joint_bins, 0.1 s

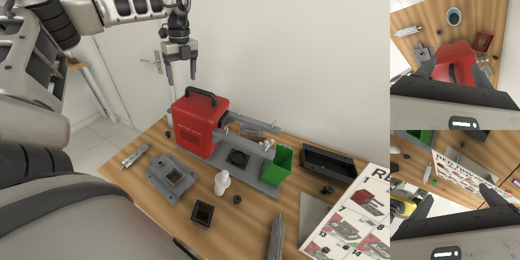R joints 145 60 -123 106 -62 98 1, 380 -299 358, 0 0 -100, 64 -77 0, 110. L joints 120 50 -115 79 -71 93 87, 499 333 300, 0 -1 -100, 88 -47 0, 82. Torso joints 436. Base. Head 31 45. Camera 109 42 511, 61 36 -71, 52 -86 0

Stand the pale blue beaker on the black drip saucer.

128 128 128 128 128 128 128 255 120 132 126 121 124 120 126 190 128 128 128 128 128 128
